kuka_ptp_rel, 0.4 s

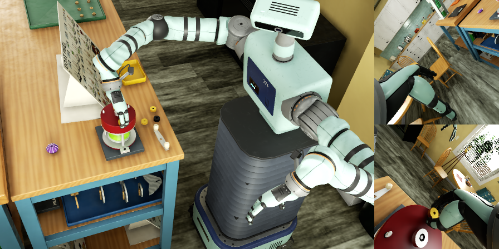R joints 92 45 -66 69 141 -83 -26, 587 -75 154, 0 0 -100, 2 100 0, 23, tips 13 22 104, 20 57 105, 5 57 105. L joints -27 84 66 123 122 -100 53, 357 448 248, 0 0 -100, -100 0 0, 81, tips 13 10 103, 18 -89 104, 3 -90 105. Torso joints 210. Base. Camera 841 877 1188, -32 -61 -73, -92 39 8

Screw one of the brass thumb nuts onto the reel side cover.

R: PTP_REL {A1 4.61, A2 9.33, A3 -11.24, A4 19.89, A5 -26.29, A6 25.48, A7 40.58}
R: GRIP(2.3)
R: SET_thumb({thumb_x 2.0, thumb_y 14.8, thumb_z -6.0})
R: SET_index({index_x -0.7, index_y -8.9, index_z -2.2})
R: SET_middle({middle_x 0.0, middle_y -8.3, middle_z -3.2})
L: PTP_REL {A1 0.01, A2 -0.08, A3 -0.41, A4 0.11, A5 -0.34, A6 0.29, A7 -0.11}
SET_torso({t1 1.5})
